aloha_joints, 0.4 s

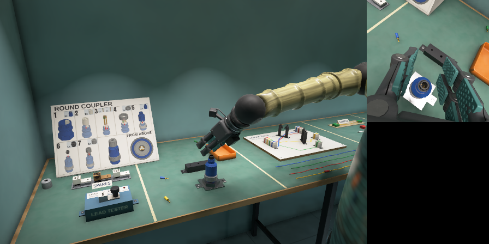R joints 101 62 75 137 46 73 83, 668 -218 152, 70 1 -72, 1 -100 0, 42. Torso joints 586. Camera 127 358 496, 72 -62 -31, -65 -76 -2
[1.766, 1.086, 1.314, 2.388, 0.798, 1.283, 1.451, 0.38, 0.586]

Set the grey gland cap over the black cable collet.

[1.768, 0.936, 1.354, 2.246, 0.914, 1.232, 1.335, 0.53, 0.585]
